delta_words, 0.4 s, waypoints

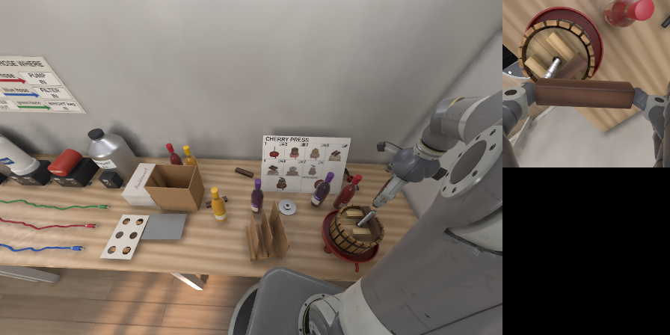R 450 509 336, 0 100 0, 72 0 69, 103, tips 0 -66 176, 30 102 174, 0 60 178, -30 94 176. Base. Camera 841, 0 76 65, 100 0 0

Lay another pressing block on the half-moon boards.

R left 68 up 2 near 39 ccw 25 close 15t500525499i500507496m500463495r500500500 B500500500
